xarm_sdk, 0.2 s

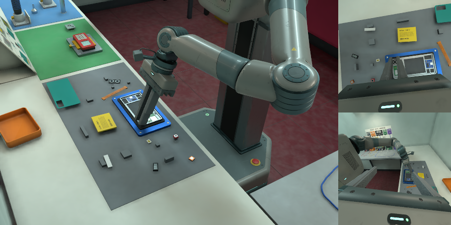R 468 -100 341, -21 91 -37, 96 11 -27, 128. L 554 265 34, 38 0 -92, 0 -100 0, 14. Base. Camera 934 1023 754, -41 -66 -63, -86 51 4
right.set_servo_cartesian([468.3, -99.8, 341.4, -143.7, -62.9, 63.5])
right.set_gripper_position(850)
left.set_servo_cartesian([554.1, 265.1, 34.0, -180.0, -22.5, -0.1])
left.set_gripper_position(94)
base.move(0.0, 0.0, 0.0)

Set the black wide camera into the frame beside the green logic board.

right.set_servo_cartesian([468.2, -99.8, 341.4, -143.8, -62.9, 63.6])
left.set_servo_cartesian([554.1, 265.2, 34.1, -180.0, -22.6, -0.1])
left.set_gripper_position(134)
